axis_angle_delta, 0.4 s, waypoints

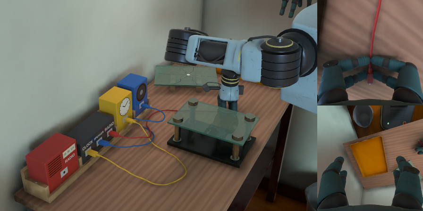R 363 -393 1077, 0 0 -100, 0 100 0, 112, tips 19 -66 131, 19 66 131, -19 66 131, -19 -66 131. L 368 -18 774, 1 1 -100, 70 -72 0, 0, tips 19 9 107, 19 -7 106, -19 -12 109, -19 12 109. Base. Camera -352 1058 1599, 60 -61 -52, -71 -70 1

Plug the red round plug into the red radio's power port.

right position: 0.0 0.0 0.0
left position: 0.0 -0.1 3.1; rotation: 0.66 -0.64 -0.40 0.1; gripper: 0.0; thumb: 0.0 -0.1 0.0; index: 0.0 0.1 -0.1; middle: 0.0 0.5 -0.3; ring: 0.0 -0.5 -0.3
base: 0.0 0.0 0.0
